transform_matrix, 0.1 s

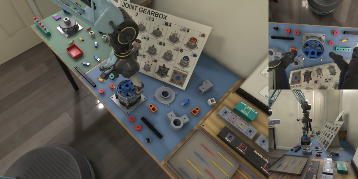R 632 -257 133, -2 -2 -100, 20 98 -2, 108, tips 0 -67 176, 30 125 157, 0 64 178, -30 125 157. Camera 331 -525 746, 41 31 -86, 58 -82 -2
matrix: -0.981 0.196 -0.017 0.632 0.196 0.980 -0.017 -0.257 0.014 -0.020 -1.000 0.133; gripper: 0.108; thumb: 0.000 -0.067 0.176; index: 0.030 0.125 0.157; middle: 0.000 0.064 0.178; ring: -0.030 0.125 0.157

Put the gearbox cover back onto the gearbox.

matrix: -0.979 0.203 -0.017 0.632 0.204 0.979 -0.017 -0.256 0.014 -0.020 -1.000 0.142; middle: 0.000 0.065 0.178
